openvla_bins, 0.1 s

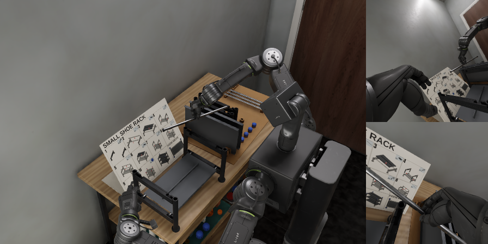R 61 -22 1746, -3 82 57, -47 -52 71, 7, tips 12 30 105, 18 49 105, 3 50 105, -8 34 55, -18 33 50. L -156 262 1314, 15 9 98, 27 95 -13, 41, tips 7 -5 104, 18 -58 106, 3 -59 105, -8 -34 56, -18 -33 50. Base. Camera 1407, 0 -74 -67

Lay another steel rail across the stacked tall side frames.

117 137 116 128 122 122 0 128 128 128 128 128 128 128 128 128 128 128 128 128 128 128 128 128 128 128 128 128 130 128 128 128 128 128 128 128 128 128 128 128 128 128 128 128 128 128 128
